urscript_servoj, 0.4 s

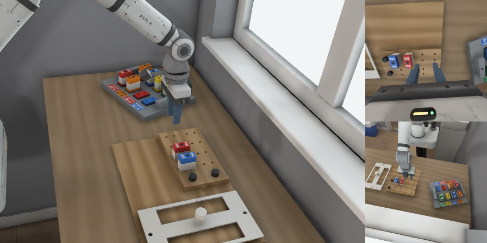R joints -6 38 93 0 49 3, 639 57 131, 1 0 -100, -5 100 0, 35. Torso joints 503. Camera 309 -837 776, 31 76 -57, 94 -32 7
servoj([-0.0988, 0.6565, 1.6227, -0.0020, 0.8549, 0.0490])
rq_move(173)
set_torso([0.503])

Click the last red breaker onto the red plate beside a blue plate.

servoj([0.0063, 0.7037, 1.6136, -0.0083, 0.8181, 0.0014])
